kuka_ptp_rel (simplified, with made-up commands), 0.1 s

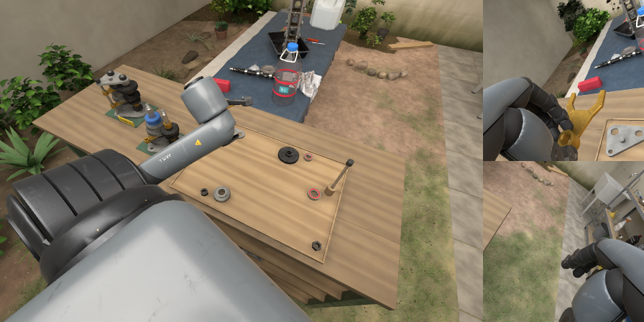R joints 5 135 -28 134 70 -17 62, 486 -380 332, 0 0 -100, 100 0 0, 96, tips 17 -13 122, 29 106 123, 6 107 125, -18 107 121. L joints -20 40 5 142 -6 -96 70, 407 440 303, 20 16 -97, -53 -81 -25, 14, tips 16 -33 122, 25 -65 124, 6 -61 123, -14 -43 56. Torso joints 815. Base. Head 43 54. Camera 103 51 720, 43 40 -81, 68 -73 0

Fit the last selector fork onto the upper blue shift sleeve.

R: PTP_REL {A1 -0.18, A2 -0.13, A3 0.19, A4 -0.12, A5 0.07, A6 -0.08, A7 -0.09}
L: PTP_REL {A1 1.27, A2 -7.08, A3 4.62, A4 0.04, A5 -0.92, A6 1.13, A7 -8.78}
L: GRIP(0.0)
